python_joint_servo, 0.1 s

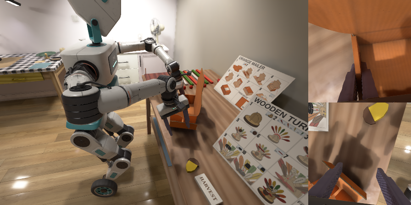R joints 118 66 -121 114 -92 67 -57, 479 -310 87, 29 5 -96, -93 -24 -29, 80. L joints 94 16 -107 83 -104 62 -119, 587 29 20, 38 -9 -92, -22 -98 1, 9. Torso joints 275. Base. Camera 344 -825 585, 3 83 -56, 100 -3 0
right.servo_j([2.061, 1.150, -2.111, 1.992, -1.610, 1.174, -0.988])
right.gripper.move(0.080)
left.servo_j([1.645, 0.278, -1.874, 1.447, -1.814, 1.074, -2.084])
left.gripper.move(0.009)
torso.move(0.275)
base.move(0.000, 0.000, 0.000)

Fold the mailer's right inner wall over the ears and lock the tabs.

right.servo_j([2.058, 1.159, -2.093, 2.033, -1.655, 1.123, -1.098])
left.servo_j([1.634, 0.265, -1.884, 1.437, -1.820, 1.072, -2.080])
left.gripper.move(0.007)
